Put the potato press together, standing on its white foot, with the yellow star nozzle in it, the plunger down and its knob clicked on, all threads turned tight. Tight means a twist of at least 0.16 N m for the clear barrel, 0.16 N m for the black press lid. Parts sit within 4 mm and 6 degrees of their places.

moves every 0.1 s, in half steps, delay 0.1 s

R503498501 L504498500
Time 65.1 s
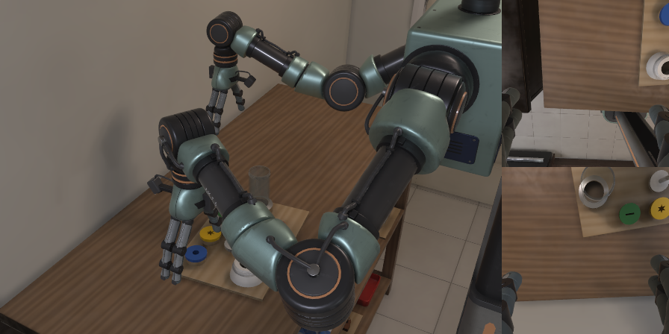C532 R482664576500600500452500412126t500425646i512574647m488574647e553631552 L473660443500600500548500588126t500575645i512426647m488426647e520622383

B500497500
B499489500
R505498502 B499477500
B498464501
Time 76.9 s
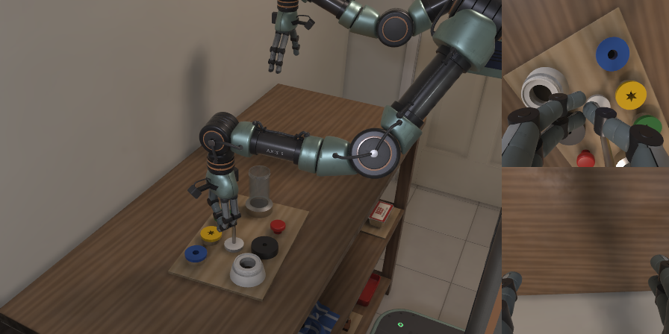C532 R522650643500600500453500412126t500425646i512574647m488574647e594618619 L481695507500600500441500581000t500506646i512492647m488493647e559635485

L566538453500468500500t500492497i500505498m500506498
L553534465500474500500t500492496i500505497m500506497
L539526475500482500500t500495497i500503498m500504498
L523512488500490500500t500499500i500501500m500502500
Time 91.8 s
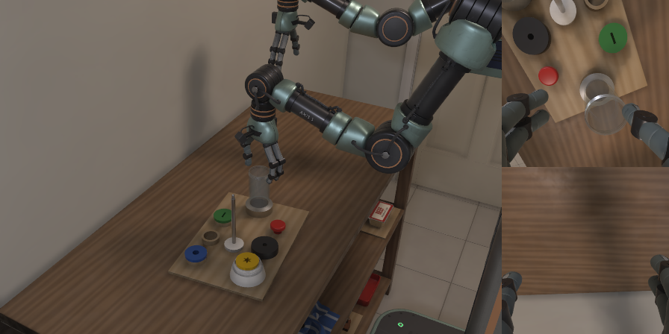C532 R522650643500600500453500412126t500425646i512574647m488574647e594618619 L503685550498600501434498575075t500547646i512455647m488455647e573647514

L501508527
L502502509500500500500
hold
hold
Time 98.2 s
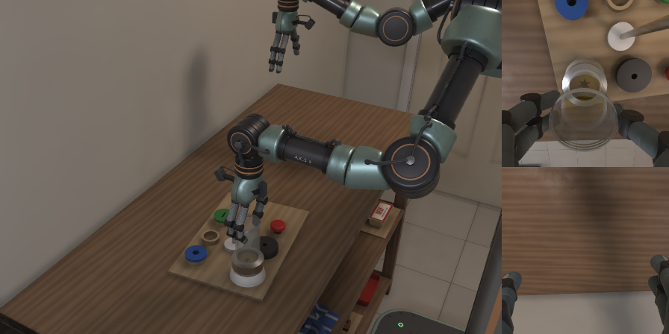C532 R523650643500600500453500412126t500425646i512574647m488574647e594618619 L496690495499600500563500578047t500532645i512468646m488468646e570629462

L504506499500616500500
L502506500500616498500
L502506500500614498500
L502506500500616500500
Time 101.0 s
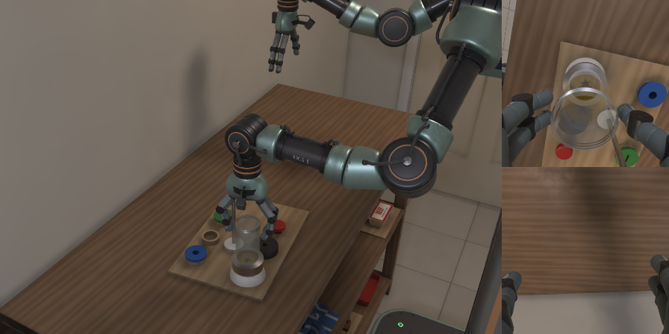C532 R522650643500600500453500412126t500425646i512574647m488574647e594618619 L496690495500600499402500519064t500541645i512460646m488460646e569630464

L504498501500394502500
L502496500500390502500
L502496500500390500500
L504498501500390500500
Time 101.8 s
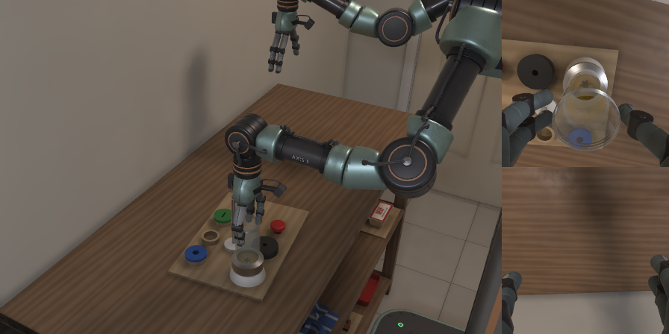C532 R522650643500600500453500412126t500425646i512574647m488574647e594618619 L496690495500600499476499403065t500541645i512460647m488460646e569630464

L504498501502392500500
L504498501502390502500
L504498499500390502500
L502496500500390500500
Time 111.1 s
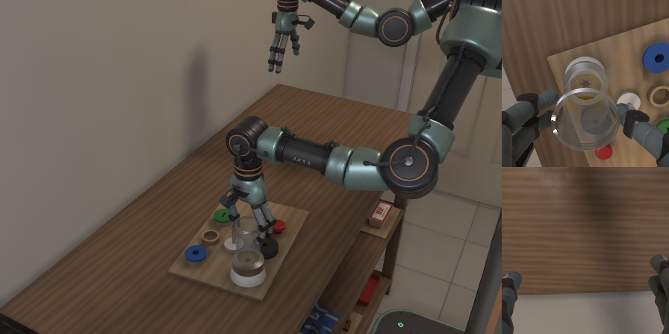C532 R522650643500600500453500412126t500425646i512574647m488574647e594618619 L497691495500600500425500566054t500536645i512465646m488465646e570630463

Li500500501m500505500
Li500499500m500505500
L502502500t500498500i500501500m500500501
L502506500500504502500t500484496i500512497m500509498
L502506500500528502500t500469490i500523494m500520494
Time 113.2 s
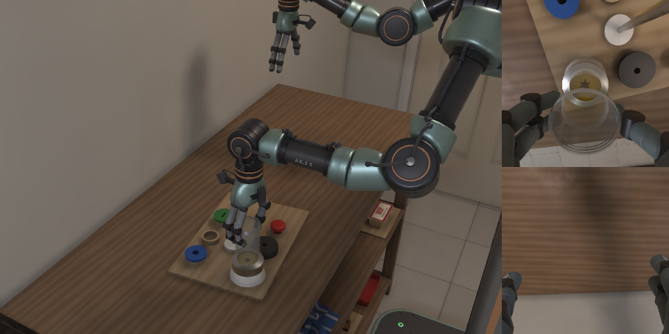C532 R523650643500600500453500412126t500425646i512574647m488574647e594617619 L497692495499600500564501577047t500533644i512468646m488470646e570631464

L504496499t500501500i500501500m500501500
L502494498t500502500i500499500m500499500
Lt500502500i500497500m500498500
L506496501502500500500t500502500i500496500m500496500
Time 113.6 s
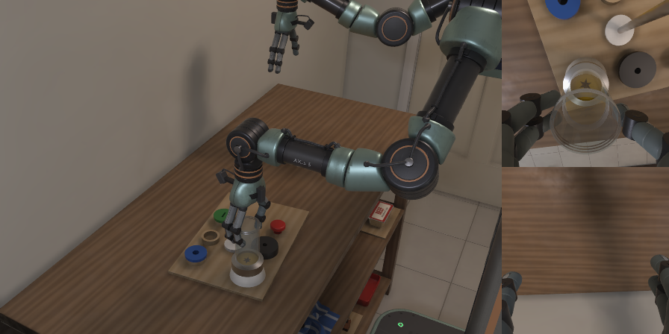C532 R522650643500600500453500412126t500425646i512574647m488574647e594618620 L496692494499600500564501576051t500536645i512467646m488468646e570630463

Lt500507500i500492500m500490500
Lt500510500i500490500m500487500
Lt500507500i500492500m500490500
R502500500 Lt500504501m500495500
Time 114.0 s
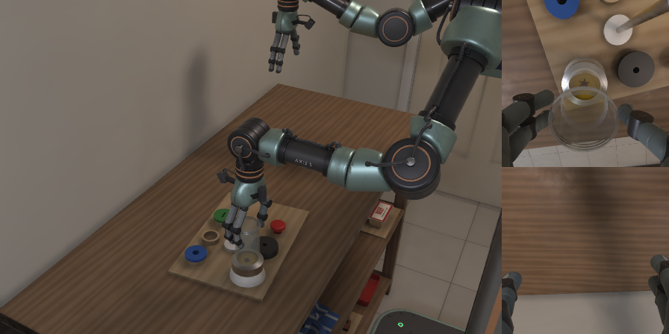C532 R523650643500600500453500412126t500425646i512574647m488574647e594618619 L497692495499600500564500577067t500543645i512459646m488458646e570630462

Lm500499500
L502486502499504504500t500499500i500501500m500502500
L502464502498510510500t500498500
L493444507506510513500
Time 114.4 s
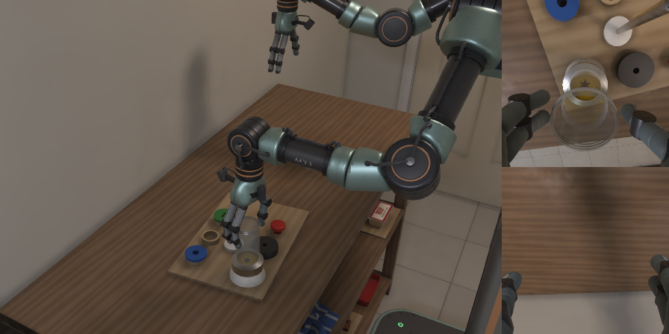C532 R522650643500600500453500412126t500425646i512574647m488574647e594618619 L496691495498600500565501576072t500545645i512456646m488456646e571629462

L481430515517506516500
L474434518525506517500t500492500i500508500m500508500
L474452518529508520500t500488500i500512500m500512500
L478472518528510522500t500488500i500512500m500512500
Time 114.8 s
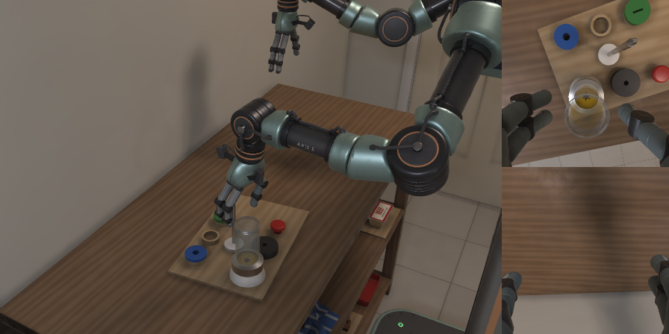C532 R522650643500600500453500412126t500425646i512574647m488574647e594618619 L492678498486598513570501572063t500540645i512460646m488460646e569619452

L481482517526512525500t500488500i500512500m500512500
L483488515526512525500t500495500i500504500m500504500
L483492515525510527500t500483495i500513497m500513497
L483494515525508529500t500499500i500501500m500501500
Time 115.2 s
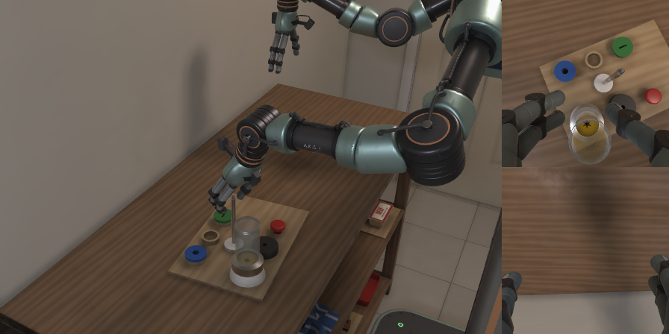C532 R522650643500600500453500412126t500425646i512574647m488574647e594618619 L487675502472591532575500566040t500528645i512472646m488472646e570607444

L487496516525506529500t500486496i500511498m500511498
L491496517525504531500t500505502i500498501m500498501
L494494519523500531500i500499501m500499501
L498494520523498531500
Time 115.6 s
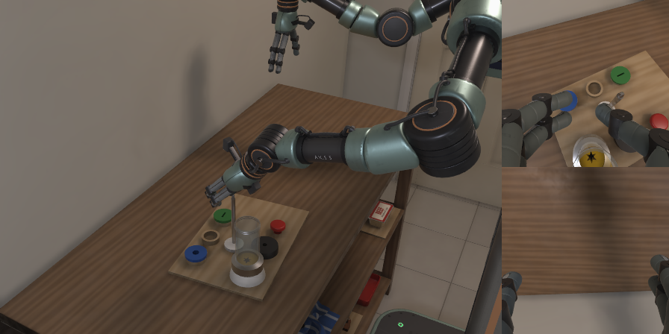C532 R522650643500600500453500412126t500425646i512574647m488574647e594618619 L483674505456576548577505563025t500520644i512478645m488478645e572600439

L502492521523496531500i500498501
L508492522523494529500
L514492525523490529500
L516492523523486527500
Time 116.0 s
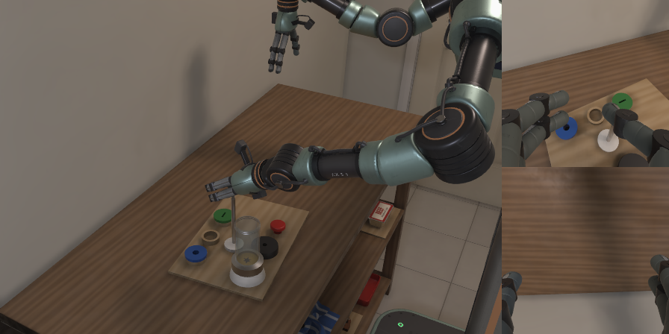C532 R522650643500600500453500412126t500425646i512574647m488574647e594618619 L483673510440557557573510567033t500526645i512475647m488476646e577602438

L518492524524484525500
L520494524524482523500
L520496522523480521500
L521500518523476517500
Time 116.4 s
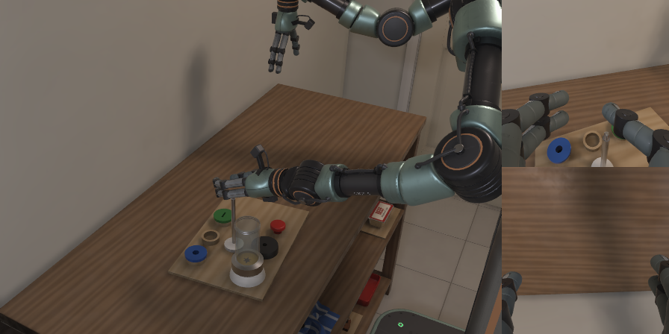C532 R522650643500600500453500412126t500425646i512574647m488574647e594618619 L485672514426535557563510577033t500526645i512475647m488476646e587613441

L519504516522472514500
L519508516520472512500
L519510516520472510500
L518512514519470510500
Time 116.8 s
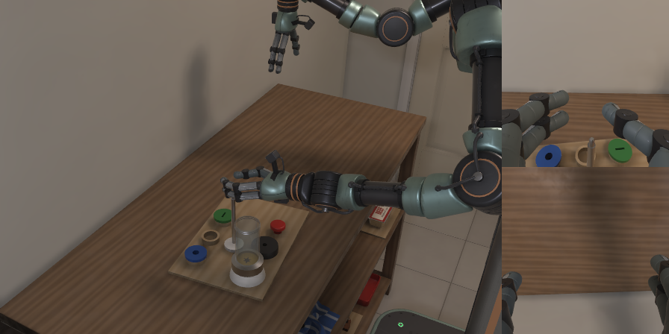C532 R522650643500600500453500412126t500425646i512574647m488574647e594618619 L488673517413520545547502588033t500526645i512475647m488476646e599628449

L518516512517466509500
L520518510513466509500
L522522510511466506500
L524528511507464505500
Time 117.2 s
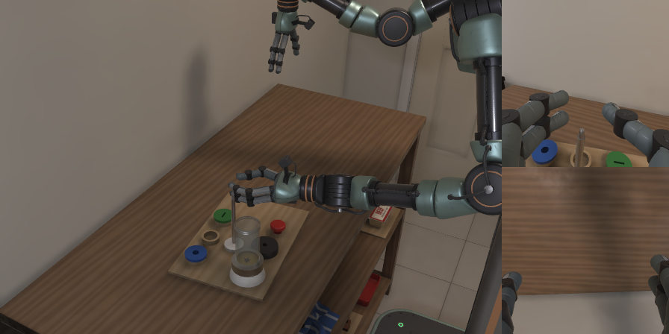C532 R522650643500600500453500412126t500425646i512574647m488574647e594618619 L491677519404510525525494597033t500526645i512475647m488476646e611641465

L526532511502464502500
L528534511496466499500
L527536509492468499500
L523532506490474498500
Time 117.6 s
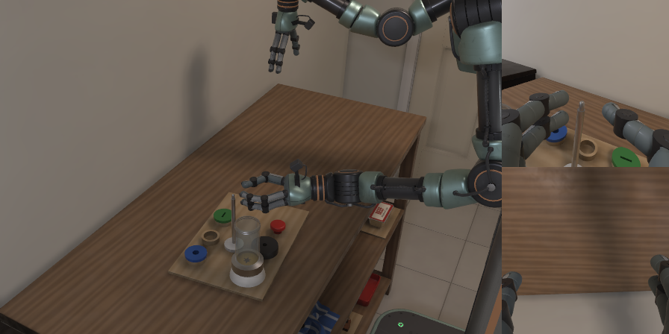C532 R522650643500600500453500412126t500425646i512574647m488574647e594618619 L496684520400509500500494600033t500526645i512475647m488476646e620648483

L517524505491484496500
L512512502494492497500
hold
L504500499
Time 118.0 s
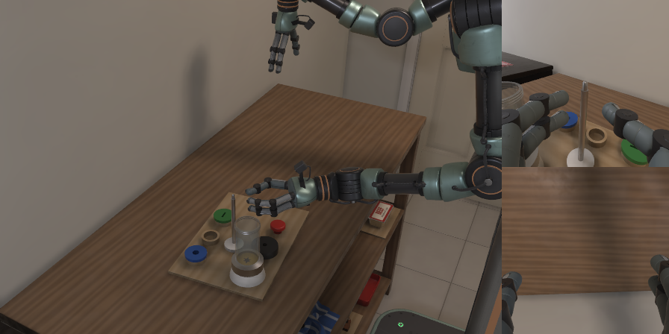C532 R522650643500600500453500412126t500425646i512574647m488574647e594618619 L499688521401510489489500599033t500526645i512475647m488476646e622650493

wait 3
L502498500
L500498498
hold
hold
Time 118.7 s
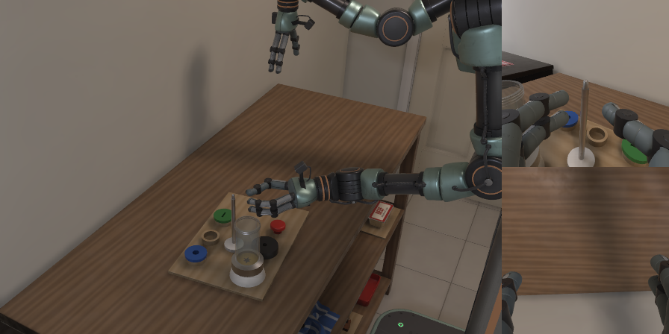C532 R522650643500600500453500412126t500425646i512574647m488574647e594618619 L499689521401510489489500599033t500526645i512475647m488476646e622650493

hold
L486502499
L472506499498498500500
L466506498
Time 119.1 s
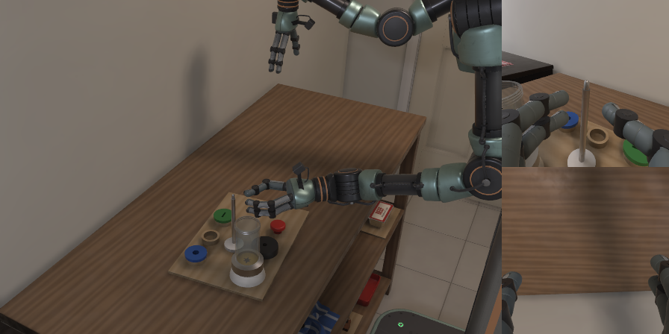C532 R523650643500600500453500412126t500425646i512574647m488574647e594618619 L497689520401510489489500599033t500526645i512475647m488476646e621650493

L472506497t500497500i500504500m500504500
L476504496t500496500i500505500m500505500
L480502496i500505500
L488500498t500496500i500505500m500505500
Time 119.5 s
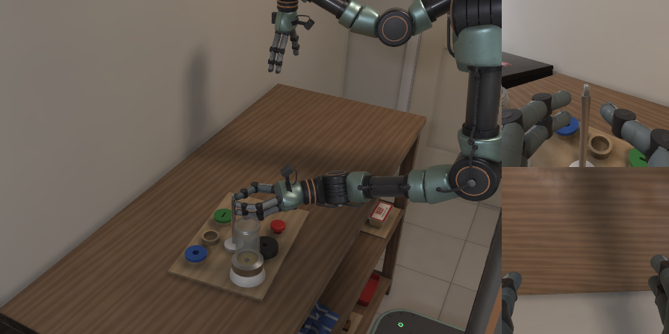C532 R522650643500600500453500412126t500425646i512574647m488574647e594618619 L491691520401510488488501599027t500523645i512479647m488479646e614652494

Lt500496500
Lt500500501i500501500m500501500
Lt500493498i500507498m500506498
Lt500498500i500501500m500501500
Lt500493497i500506498m500505498
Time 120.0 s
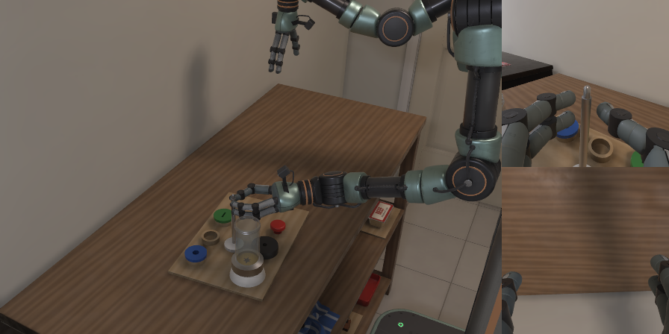C532 R522650643500600500453500412126t500425646i512574647m488574647e594618619 L490691519401511488488500599020t500520645i512483646m488483646e612652494

Lt500497501i500503501m500503501
L502498500
L500498500i500503501
Lt500497500i500504500m500504500
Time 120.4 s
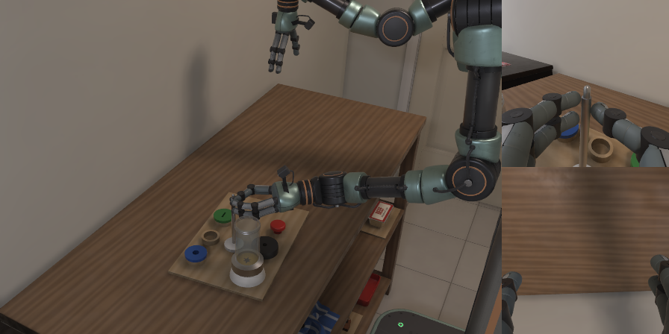C532 R522650643500600500453500412126t500425646i512574647m488574647e594618619 L490691519401511488488500599010t500514645i512487647m488487646e612652494

L502498500t500496500i500505500m500505500
Lt500500501i500501500
L502482500t500499500i500501500m500501500
L502454498t500495498i500504498m500503499
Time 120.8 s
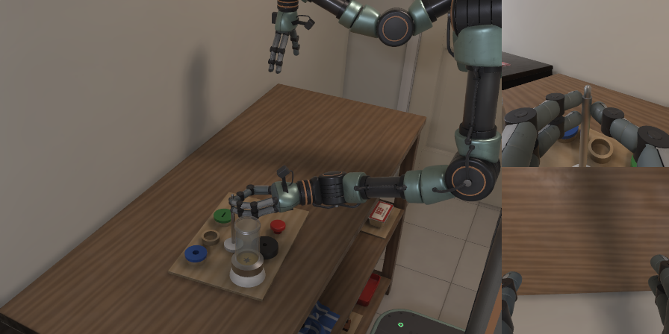C532 R522650643500600500453500412126t500425646i512574647m488574647e594618619 L489691519401511488488500599007t500514646i512489647m488490647e612652494

L503424496t500490495i500507496m500505497
L504402491t500489495i500509496m500507497
L505390485
L506384481t500490496i500509497m500508497
